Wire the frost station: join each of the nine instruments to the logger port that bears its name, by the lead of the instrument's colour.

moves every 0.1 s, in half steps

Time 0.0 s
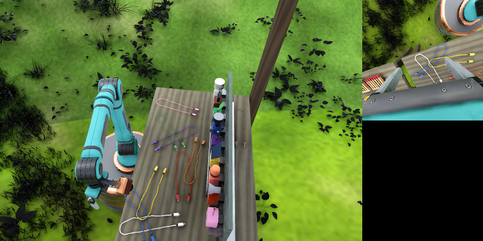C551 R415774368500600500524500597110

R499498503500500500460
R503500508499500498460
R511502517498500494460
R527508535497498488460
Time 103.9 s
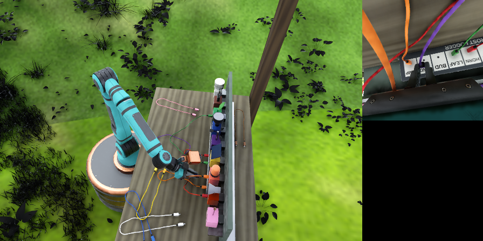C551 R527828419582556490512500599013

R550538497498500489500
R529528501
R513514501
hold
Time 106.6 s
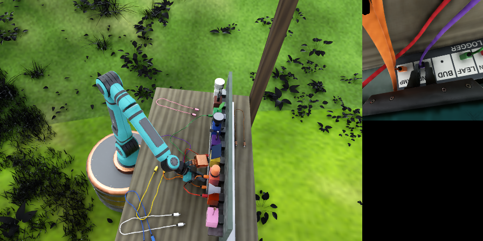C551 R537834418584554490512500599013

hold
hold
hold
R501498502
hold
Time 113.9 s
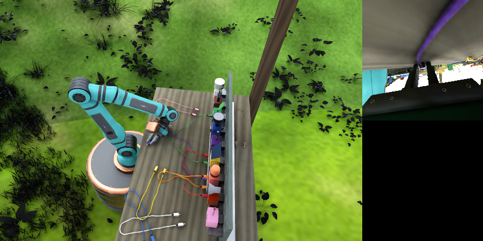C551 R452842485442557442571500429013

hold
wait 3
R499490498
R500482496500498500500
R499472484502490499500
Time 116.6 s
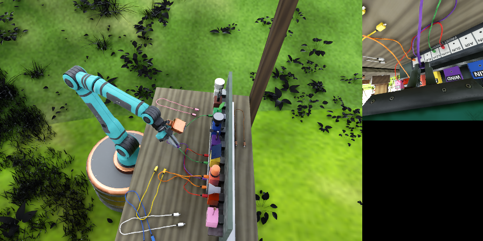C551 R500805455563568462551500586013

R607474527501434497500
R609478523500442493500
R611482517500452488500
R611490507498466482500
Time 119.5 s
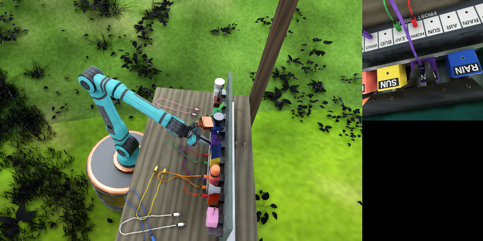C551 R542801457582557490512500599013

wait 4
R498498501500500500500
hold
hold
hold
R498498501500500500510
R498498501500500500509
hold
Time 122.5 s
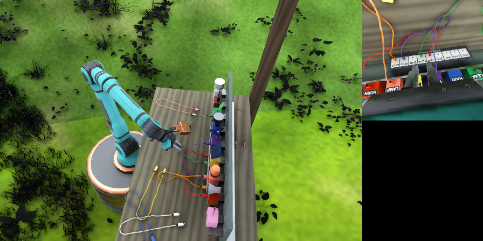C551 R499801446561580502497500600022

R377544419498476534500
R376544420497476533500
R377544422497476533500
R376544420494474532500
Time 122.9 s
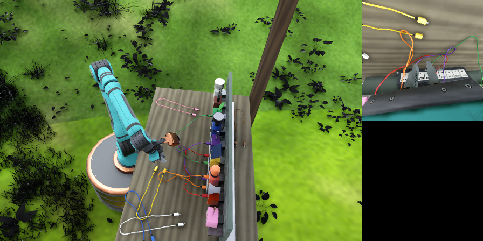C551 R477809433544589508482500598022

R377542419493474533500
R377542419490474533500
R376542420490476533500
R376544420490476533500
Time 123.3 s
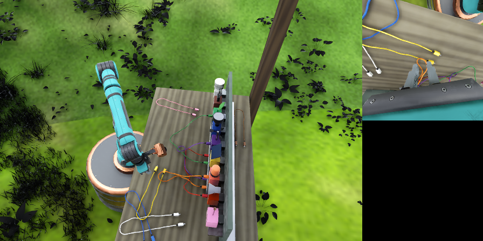C551 R456817419526596508468500595022

R376544420489476531500
R380544423488476529500
R387548427487476527500
R407556440489480524500
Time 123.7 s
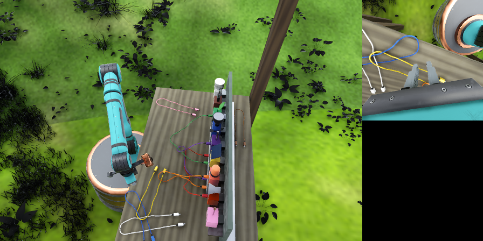C551 R436825406509600504454500589022

R430566454490484518500
R457572473493490512500
R477574486
R492566495
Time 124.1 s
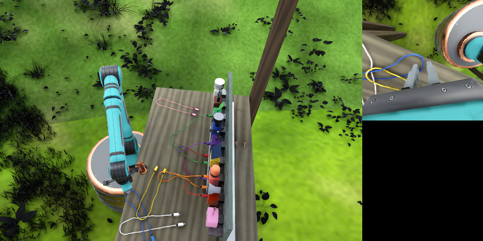C551 R428837401502600501449500586022

R497552499
R498534501
R498520501
R498510501
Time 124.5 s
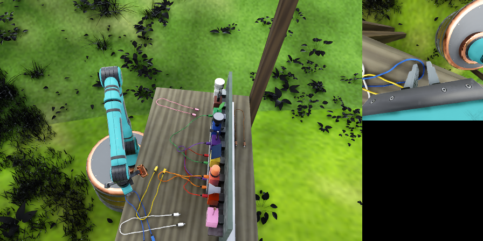C551 R428844401502600501449500586022

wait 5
R499498503
hold
hold
R499498503499500503478
R499498503498500504500
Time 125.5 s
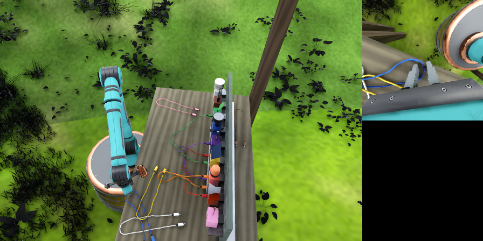C551 R428844401501600501449500586012

hold
hold
hold
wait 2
R500488500
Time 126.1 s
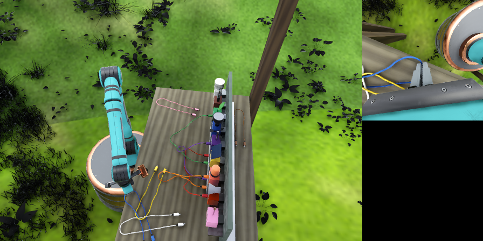C551 R428844401500600500449500586003

R502476496
R510452486
R518434477
R527414464
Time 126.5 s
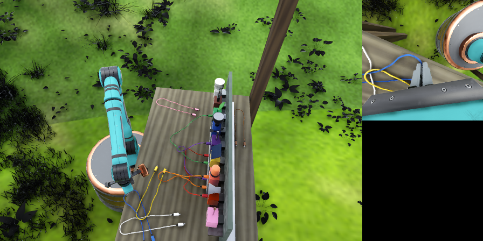C551 R430838399500600500449500586003

R531404456
R534398450
R536396449
R538396448
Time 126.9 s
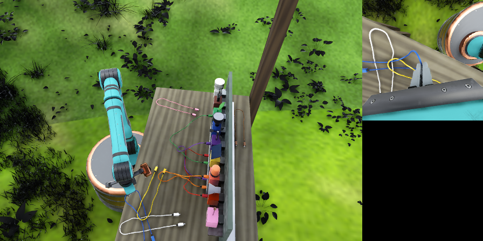C551 R436821391500600500449500586003

R537396450
R533392455497500499500
R529390460496502498500
R523384469493504497500
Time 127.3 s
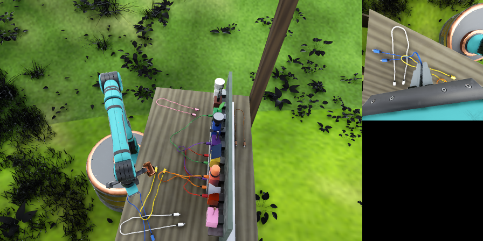C551 R442802382500600499449500586003

R517384475493504497500
R514380481491504496500
R512378485491506496500
R510378486491506496500
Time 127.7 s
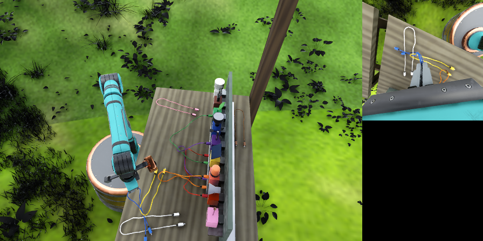C551 R445782378502600495452505588003

R509378485491506496500
R509380485491506496500
R510378486491506496500
R511378488491506496500
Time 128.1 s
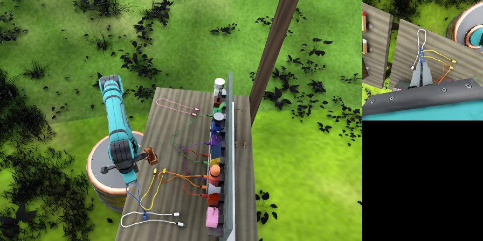C551 R447761375504599489456511589003

R511380491492506498500
R512396504493508497500
R512414523495510496500
R512440556497512495500
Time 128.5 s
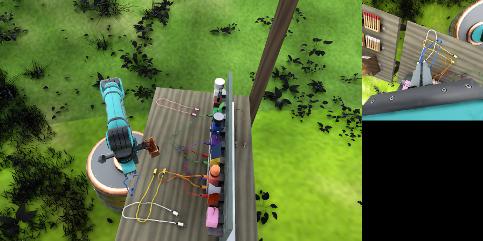C551 R450742375505599485460516590003

R512460582500512496500
R515480605502512496500
R515490616502514496500
R515498621504516495500
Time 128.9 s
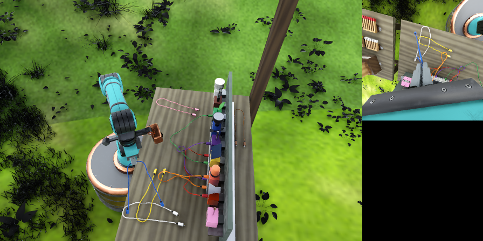C551 R452737390506599485468516593003

R515498623504516495500
R515498623506514494500
R515498623506514494500
R515496623503514493500
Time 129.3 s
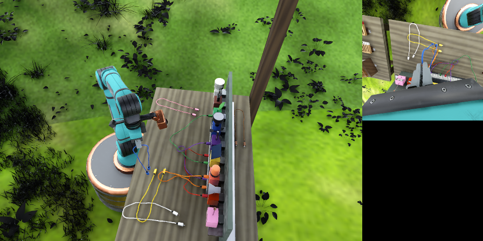C551 R455737412507599486477515596003

R516498622503516493500
R516496622503516493500
R516498622505516492500
R515498623505514492500
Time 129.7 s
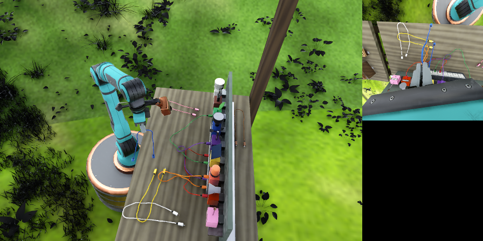C551 R459737433509599487487514598003

R514500622503514493500
R513506617504514495500
R513516610506514498500
R513536598508512502500
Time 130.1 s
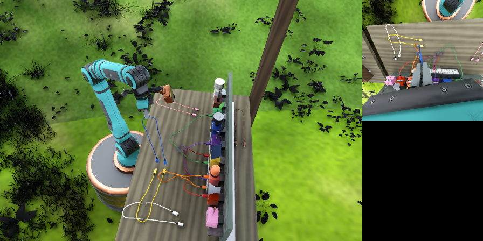C551 R461739454511599488496513599003

R512556590512510507500
R511576581514510510500
R509586577515508512500
R507586578515506512500
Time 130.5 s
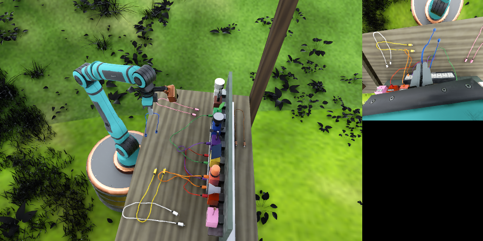C551 R464750469504600494502506600003

R506578584513504509500
R504566595509502506500
R503554602
R504546607503500501500
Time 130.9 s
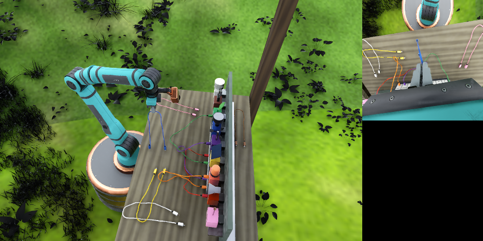C551 R465763485499600499504501600003

R505542604
R504550599
R504560595
R504574588
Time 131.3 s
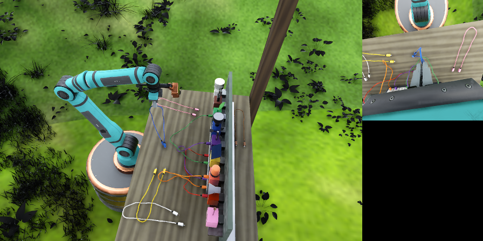C551 R465772502499600499504501600003

R503584583
R505592578
R503596576
R505598571
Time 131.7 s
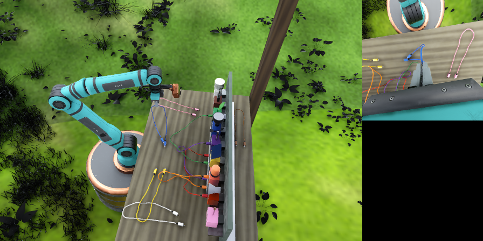C551 R466788516499600499504501600003

R503600567
R503604557
R502608548
R503612538
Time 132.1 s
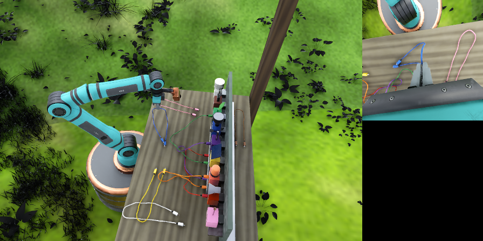C551 R466806527499600499504501600003

R500616531
R502618525
R501618523
R501608523
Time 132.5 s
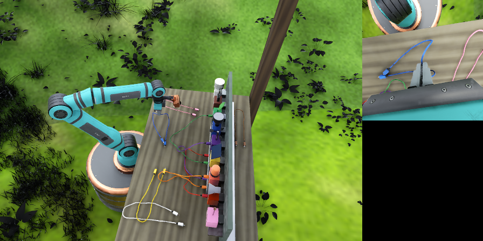C551 R467827531499600500504501600003

R500596522
R501574516
R500552512
R499528506
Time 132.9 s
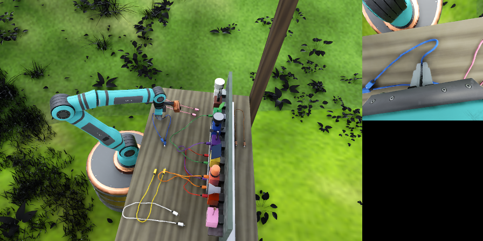C551 R467841534500600500504500600003

hold
hold
hold
R501498502500500500537
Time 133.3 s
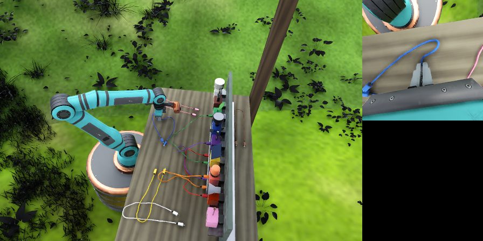C551 R467843535500600500504500600003

hold
hold
R500498500
hold
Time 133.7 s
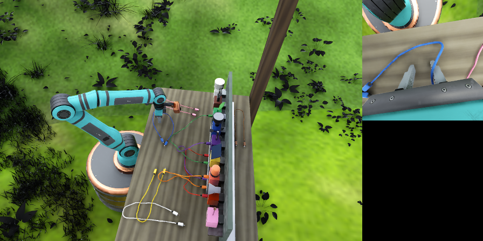C551 R467843535500600500504500600040

hold
R498496501
R498488501
R500476500
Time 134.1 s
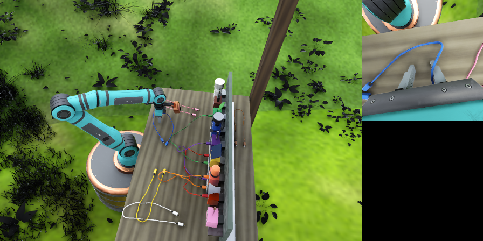C551 R467842535500600500504500600040

R500460500
R500444500
R498428501
R498422501
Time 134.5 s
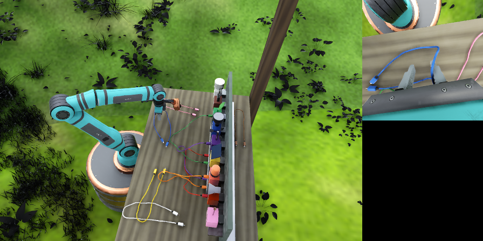C551 R467834535500600500504500600040

R498424501
R500436500
R501454502
R501470502
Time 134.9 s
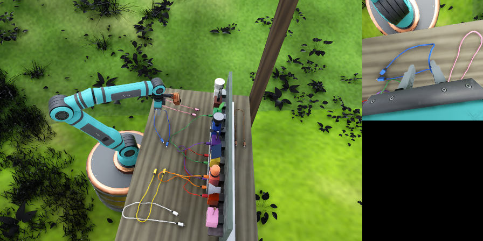C551 R467822535500600500504500600040

hold
hold
hold
hold
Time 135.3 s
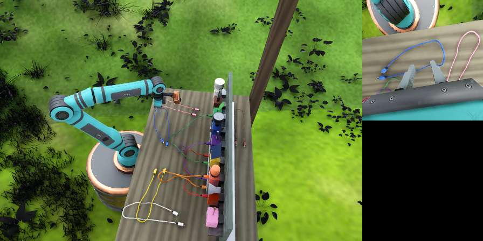C551 R467820535500600500504500600040

hold
R501498487501496497488
R502494470500490493500
R505490445500480486500
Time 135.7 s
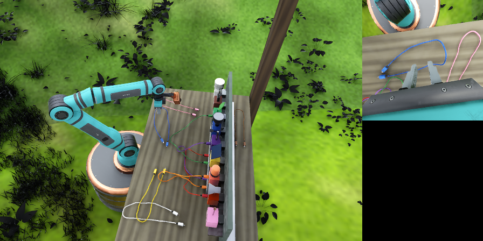C551 R467820533501600500502500600028

R507488425500472481500
R508488416500470478500
R509488421502472480500
R509488428503474482500
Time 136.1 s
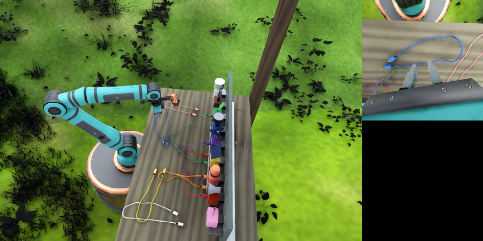C551 R468818519512599502485499599028

R509490432503476482500
R507490434501476483500
R509490435502478485500
R510490437503478486500
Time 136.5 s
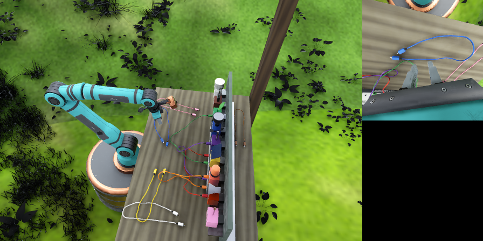C551 R470816508522597507471500596028

R510490437505478485500
R508492438505478485500
R507492436505478485500
R509494435506478487500
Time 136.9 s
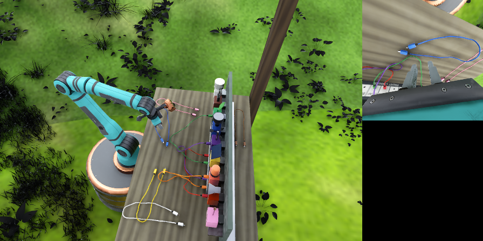C551 R471815497529595514458499591028

R509494435506478487500
R509496435506478487500
R509496435506478487500
R509500425510474486500
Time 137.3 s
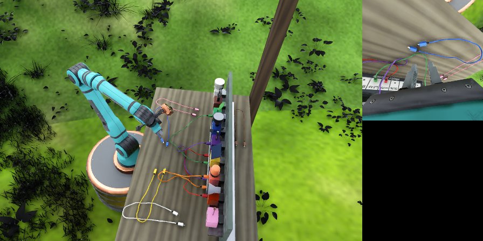C551 R472814486535591522446500584028

R509504418512470485500
R510508408514468484500
R512512400515464483500
R512514385520460483500
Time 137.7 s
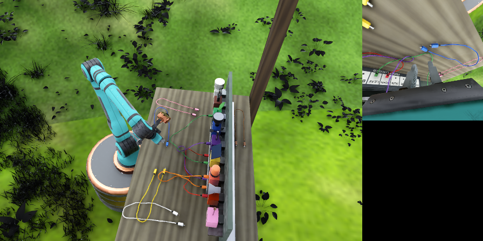C551 R474815471538585536431500572028

R513518375524456482500
R513520371527454483500
R513524375527456483500
R511530384528458484500
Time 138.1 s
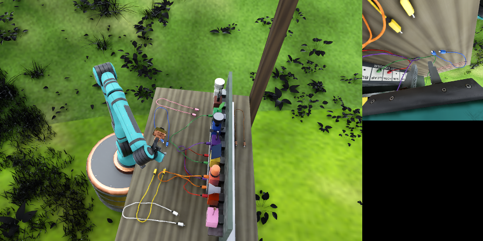C551 R476818449534574558414500551028

R509540399529464486500
R506548427529472489500
R504550455527482490500
R501542483520492494500
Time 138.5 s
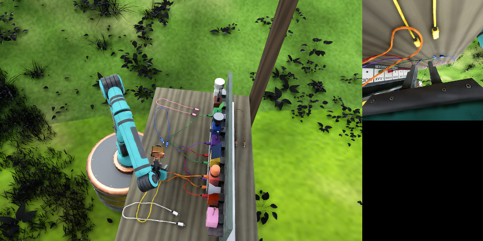C551 R478826434528560575406500534028

R500530496512496497500
R499516503506500498500
R499506503502500499500
hold
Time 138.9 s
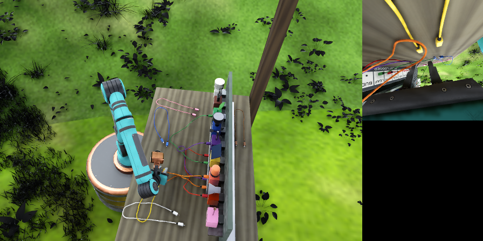C551 R478831433528554579406500533028

hold
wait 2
R499504503500498500500
R499514503500494500500
R500528504500490500500
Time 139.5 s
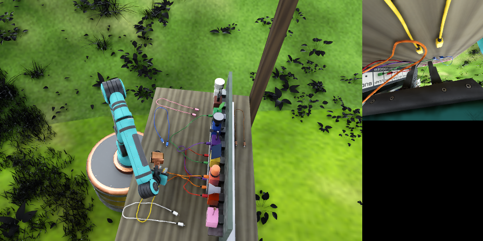C551 R478832433527554580405500532028

R502538503500488500500
R502542503500490500500
R499540503
R498530504
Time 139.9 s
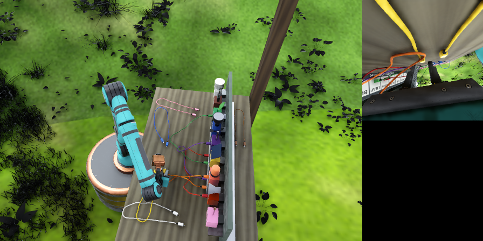C551 R479839433522554581403500526028

R498520504
hold
hold
R498498501498498501500
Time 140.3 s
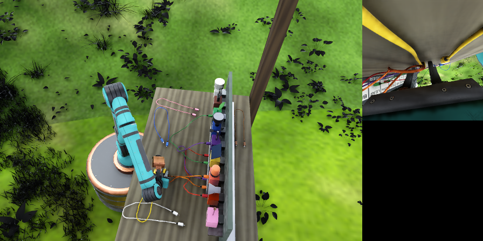C551 R478842434522554581403500526028

hold
hold
R499498503500500500472
hold
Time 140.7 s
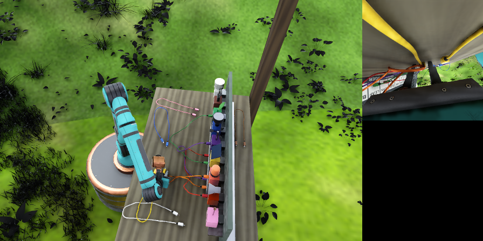C551 R478842433521555581403500525018

hold
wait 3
R499492503
R499484506499502498500
R501472516497510499500
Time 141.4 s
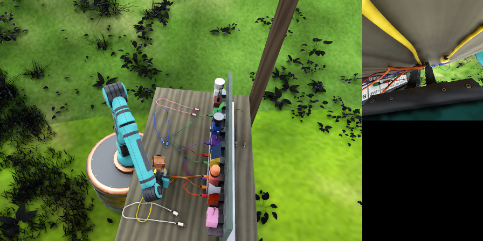C551 R479841434521555581403500526013

R505464530494520502500
R509460551490534504500
R514462570489544505500
R516466585487554506500
